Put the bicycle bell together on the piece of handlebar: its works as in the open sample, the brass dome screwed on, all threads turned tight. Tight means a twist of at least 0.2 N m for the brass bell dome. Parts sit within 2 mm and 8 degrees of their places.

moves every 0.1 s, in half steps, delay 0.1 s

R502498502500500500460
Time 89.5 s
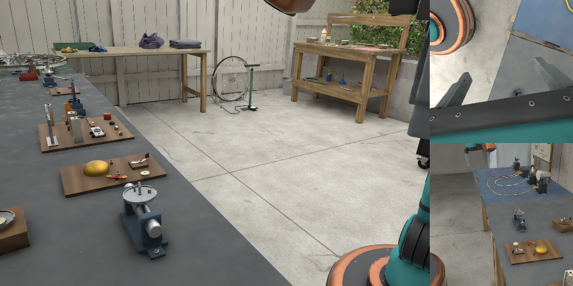C522 R546521321500600500451500413110

R493500514500500500460
R476504534500500500460
R456506561500500500460
R437510584500498500470
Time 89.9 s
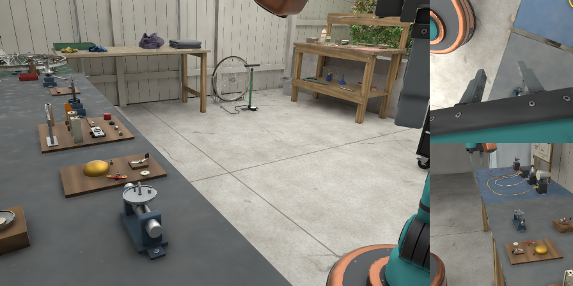C522 R543522325500600500451500413045

R426512599
R420514605500498502500
R418514607500498502500
R418514607
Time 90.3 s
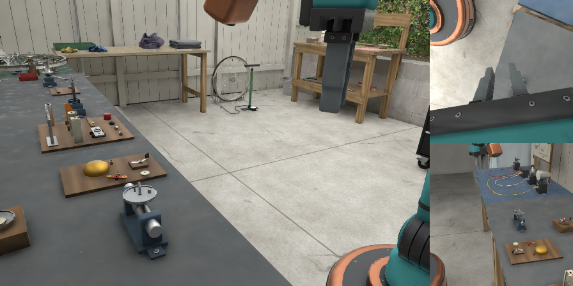C522 R530525342501600500452500412025

R418516607502496502500
R418518607502496502500
R418518607502496502500
R416520607500496502500
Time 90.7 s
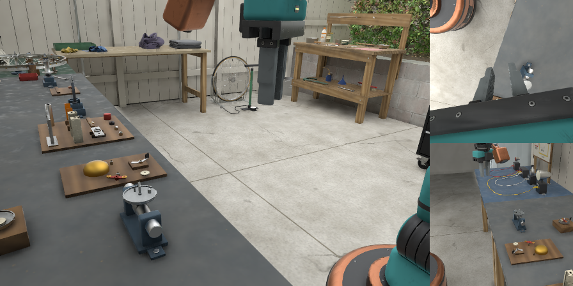C522 R515528360500600500454500411025

R416520607500496502500
R418522607500496502500
R418524607502496502500
R418526607502494502500
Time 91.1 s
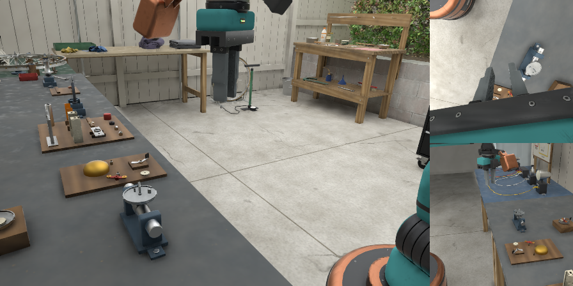C522 R500532379500600499456499410025

R418528605
R418532605502496502500
R420536605502496500500
R420538603502496500500
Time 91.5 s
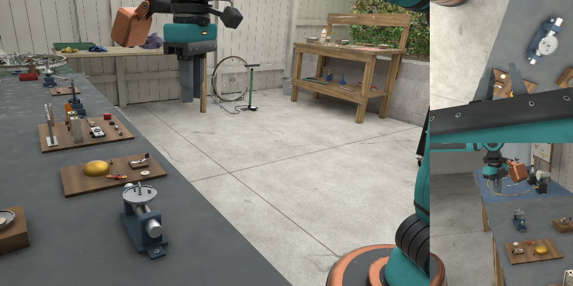C522 R485538398500600499459500409025

R422544601500496502500
R422548601500496502500
R426556599
R428566595502496502500
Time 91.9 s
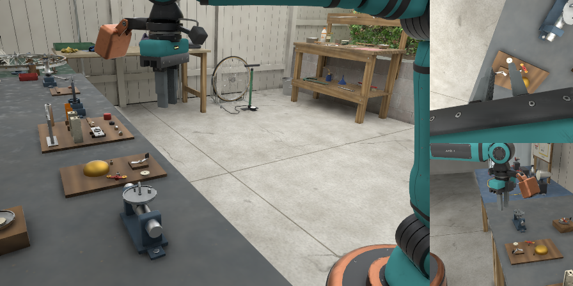C522 R471546415500600499461499408025

R435580584
R444590571
R461590554
R476582534
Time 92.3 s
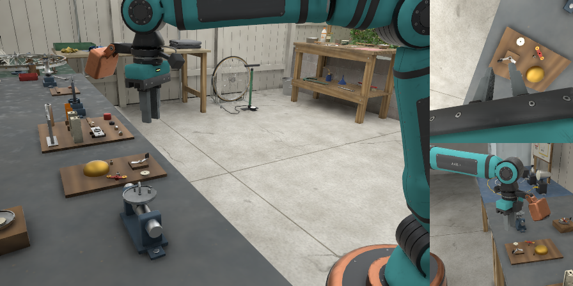C522 R459561430500600500463500407025

R491562517
R498544506500498500500
R502526500
R502512500
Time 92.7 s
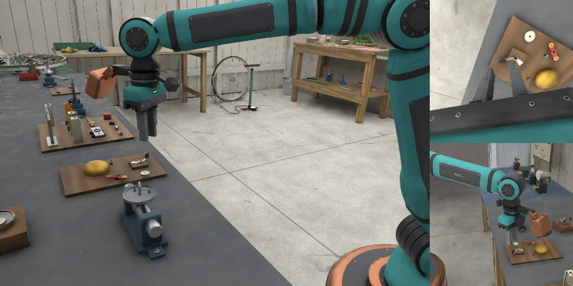C522 R457572433500600500463500407025

R502502500
hold
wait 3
R504494500
hold
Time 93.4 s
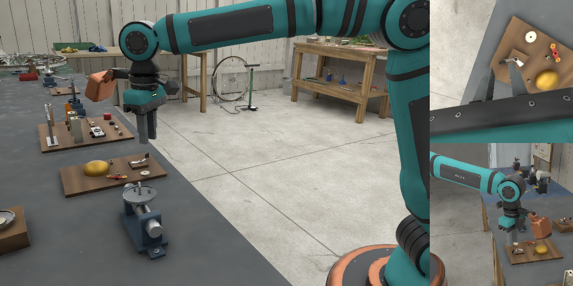C522 R457573433500600500463500407025

R506494502
R504496502
hold
hold
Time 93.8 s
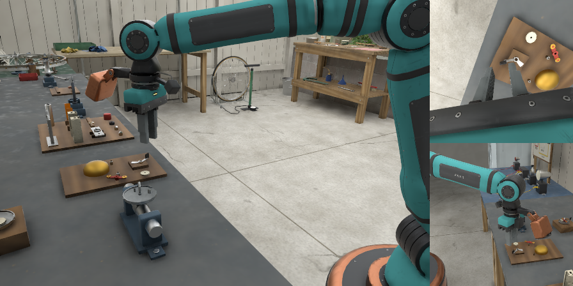C522 R457573433500600500463500407025

R498510500
R494524500
R492540500
R494544500
R498540500
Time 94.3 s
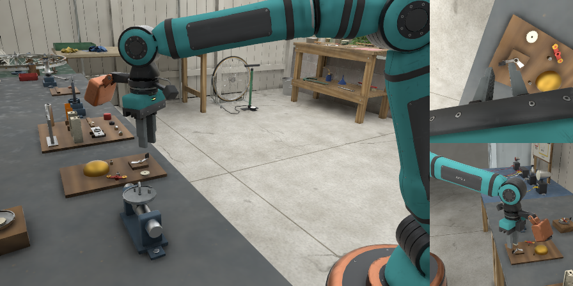C522 R456577433500600500463500407025

R502530500
R502518502
hold
hold
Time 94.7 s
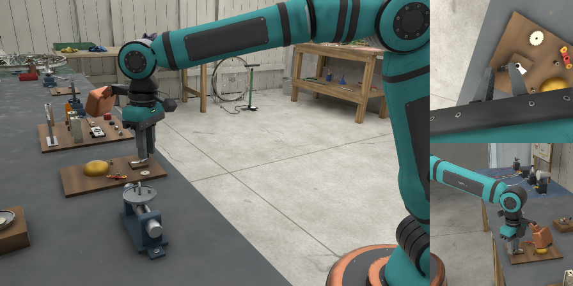C522 R456583433500600500463500407025

hold
R502496500500500500483
hold
hold
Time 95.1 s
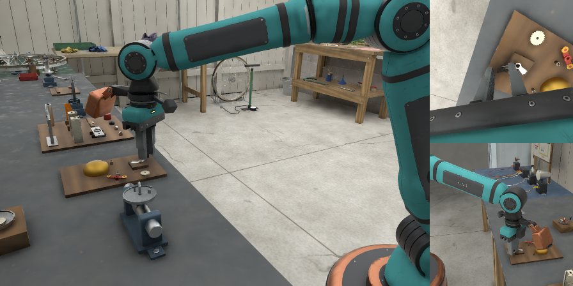C522 R455583433500600500463500407015

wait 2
R504488500
R504476500
R504458496500502502500
R505444488
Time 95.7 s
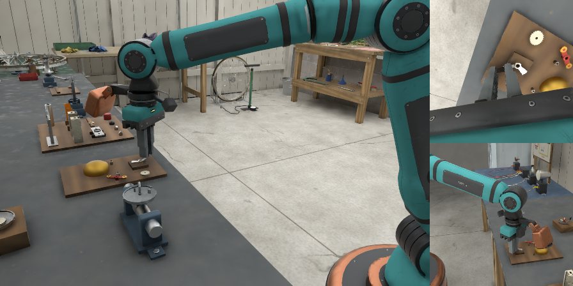C522 R456582433500600500463500407014

R514432465500506500500
R523424443500508500500
R529426422500512500500
R532436408500512500500
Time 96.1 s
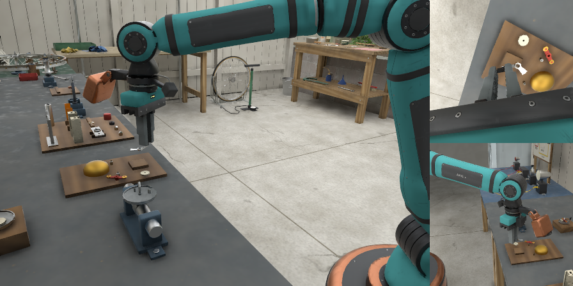C522 R457571428500600500460500408014

R536448400500514500500
R538456394498516500500
R540464391498518500500
R539470389498518500500
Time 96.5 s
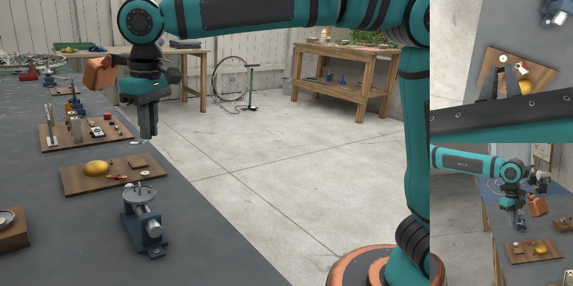C522 R463562411499600501453500412014

R539476387500516500500
R539482387500516500500
R538490392498512500500
R534496400498510498500
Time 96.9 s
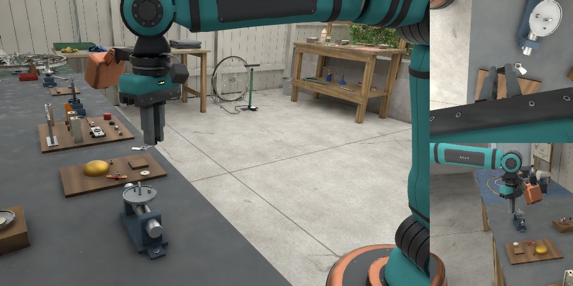C522 R469558391499600501444500417014

R529506420
R523514443500504500500
R514518469
R507518488
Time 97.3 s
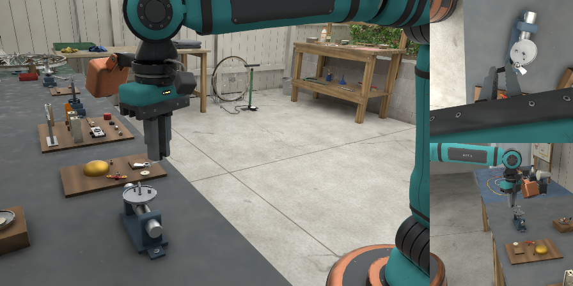C522 R474559375500600500440500420014

R502510498498500500500
R502504502
hold
hold
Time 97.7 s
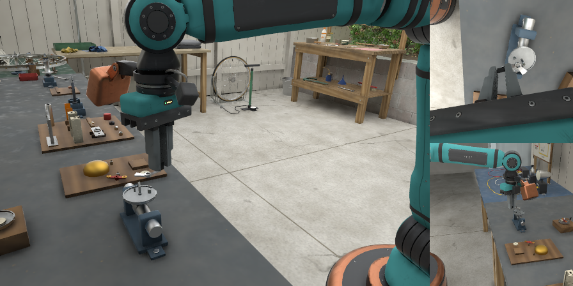C522 R475561374500600500439500420014

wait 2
R504502500
R504506500
R504510500
R502510500
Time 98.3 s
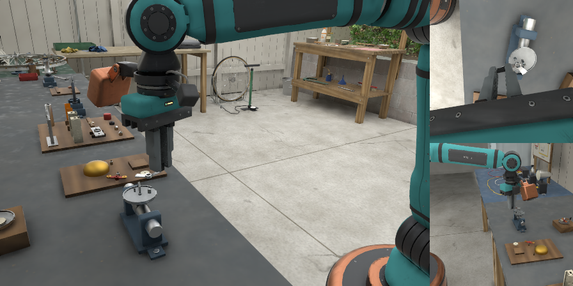C522 R475562374500600500439500420014

R502510500
R502508502
R502508502
R502508502
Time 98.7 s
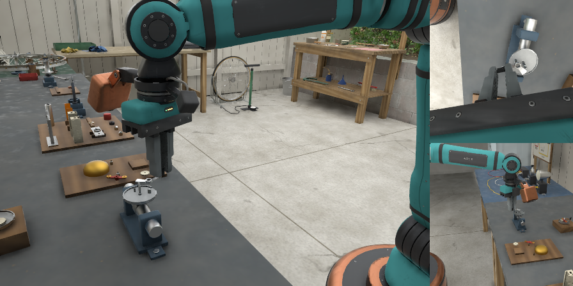C522 R475564374500600500439500420014

R502510500
R504510500
R504510500
R504510502
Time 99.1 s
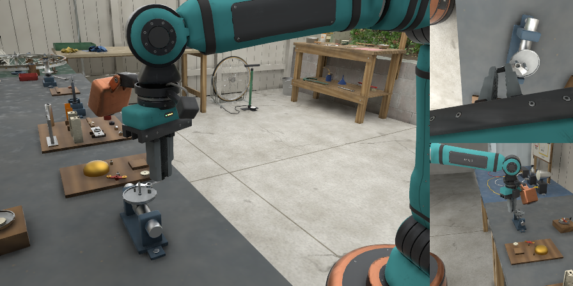C522 R475567374500600500439500420014

R502510502
R502510502
R502506500
hold
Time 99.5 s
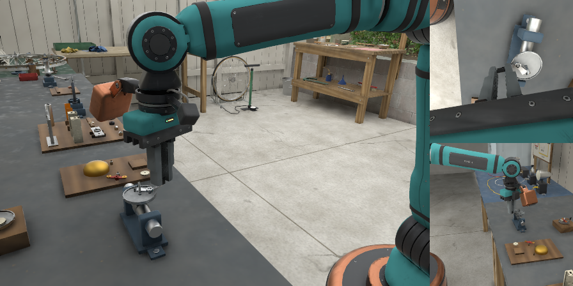C522 R475569374500600500439500420014

hold
R502498500500500500514
hold
hold
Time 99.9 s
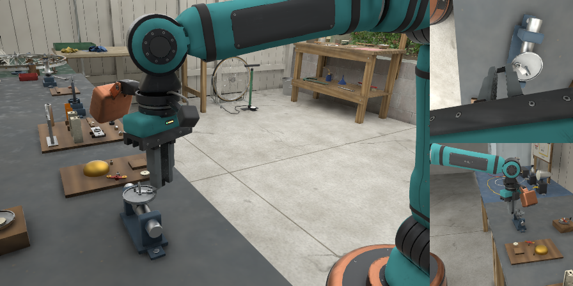C522 R475569374500600500439500420026

hold
R502494502
R502482502
R502468504
R499456514
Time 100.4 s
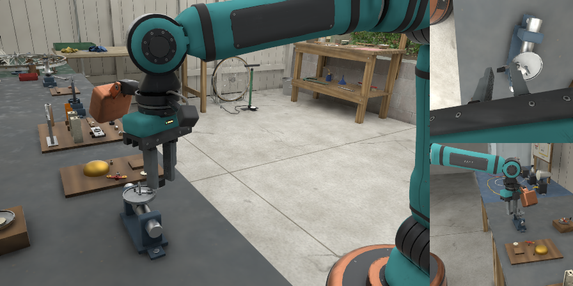C522 R475569374500600500439500420028

R492454529
R478462559500498500500
R465478586500496500500
R458498605
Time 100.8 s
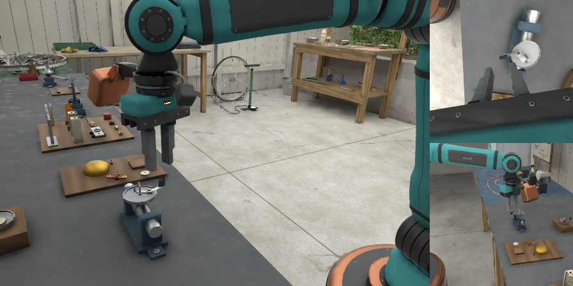C522 R473562378500600500440500420028

R457514611500496500500
R458528609500494500500
R460538607
R464548598502494502500
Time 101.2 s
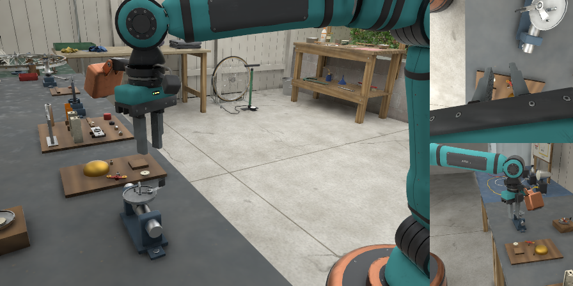C522 R465564397500600499442499419028

R467558588
R476560564
R486554539
R495544518
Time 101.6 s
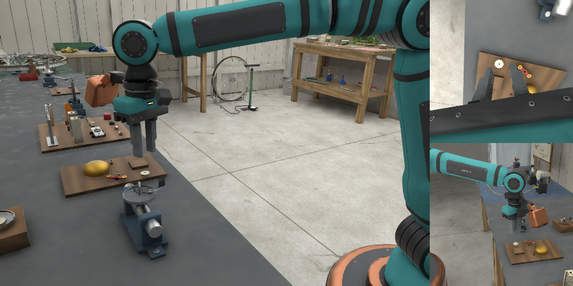C522 R459574413500600500444500417028

R500532506
R502518502
hold
hold
